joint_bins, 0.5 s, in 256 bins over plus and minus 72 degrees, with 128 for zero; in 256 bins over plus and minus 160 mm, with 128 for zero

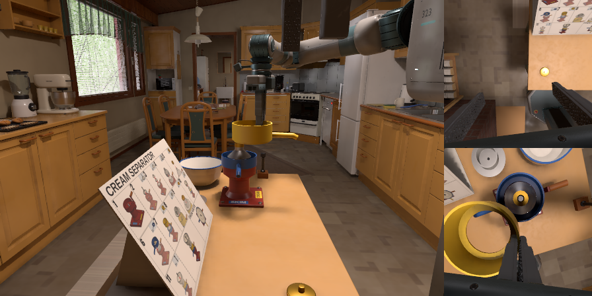R joints 75 62 -79 125 -97 92 -82, 484 -320 287, 0 0 -100, -59 -81 0, 4. L joints 104 54 -84 107 -76 105 -125, 554 320 494, 0 0 -100, 0 -100 0, 128. Torso joints 814. Base. Camera 674 667 449, -6 -97 -24, -100 6 -1

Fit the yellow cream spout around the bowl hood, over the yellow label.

123 135 125 112 124 119 104 1 128 128 128 128 128 128 128 255 128 128 128 128
